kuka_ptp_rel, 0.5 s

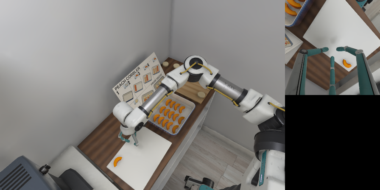R joints 106 16 -108 92 103 -77 -22, 605 13 91, -1 -1 -100, -7 100 -1, 33, tips 0 -23 199, 19 11 199, -20 11 199. Torso joints 344. Base. Camera 301 315 989, 36 -53 -77, -87 -48 -7

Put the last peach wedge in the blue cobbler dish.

PTP_REL {A1 -5.29, A2 -14.20, A3 1.21, A4 -20.32, A5 -0.15, A6 -1.06, A7 -4.55}
